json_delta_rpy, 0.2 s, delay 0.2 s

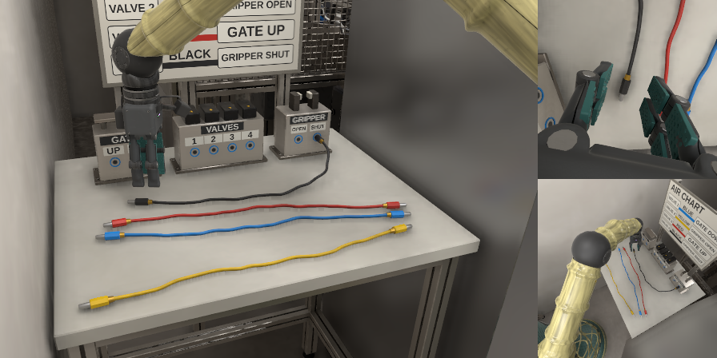R 906 -294 75, 0 0 -100, -46 89 0, 46. Base. Camera 312 386 511, 39 -80 -45, -89 -45 3

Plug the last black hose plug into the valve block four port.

{"arm": {"position": {"x": 0.2, "y": 1.0, "z": -20.2}, "rotation": {"roll": 0.0, "pitch": 0.0, "yaw": 0.6}, "grip": 0.25}}
